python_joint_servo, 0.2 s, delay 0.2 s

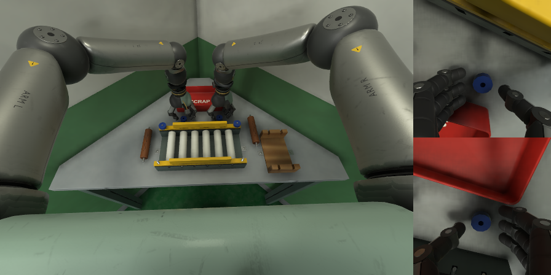R joints 99 8 -128 72 -58 20 -135, 610 -84 35, -1 0 -100, 38 -93 0, 48, tips 0 -34 145, 23 32 147, 0 32 147, -23 32 146. L joints 95 11 -119 70 -66 14 80, 609 93 35, -1 1 -100, -32 95 2, 47, tips 0 33 144, 23 -32 147, 0 -32 146, -23 -32 147. Torso joints 772. Base. Head -2 59. Camera 126 -3 633, 51 -2 -86, -3 -100 0
right.servo_j([1.736, 0.137, -2.227, 1.259, -1.009, 0.343, -2.364])
right.gripper.move(0.048)
right.move_thumb(0.000, -0.034, 0.145)
right.move_index(0.023, 0.032, 0.147)
right.move_middle(0.000, 0.032, 0.147)
right.move_ring(-0.023, 0.032, 0.146)
left.servo_j([1.662, 0.192, -2.073, 1.228, -1.153, 0.242, 1.393])
left.gripper.move(0.047)
left.move_thumb(0.000, 0.033, 0.144)
left.move_index(0.023, -0.032, 0.147)
left.move_middle(0.000, -0.032, 0.146)
left.move_ring(-0.023, -0.032, 0.147)
torso.move(0.772)
base.move(0.000, 0.000, 0.000)
head.move(-0.034, 1.026)

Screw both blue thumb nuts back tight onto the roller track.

right.servo_j([1.698, 0.133, -2.218, 1.234, -1.007, 0.318, -2.378])
left.servo_j([1.632, 0.182, -2.083, 1.206, -1.131, 0.227, 1.387])
left.gripper.move(0.048)
left.move_index(0.023, -0.032, 0.146)
left.move_middle(0.000, -0.031, 0.146)
torso.move(0.777)
head.move(-0.036, 1.026)
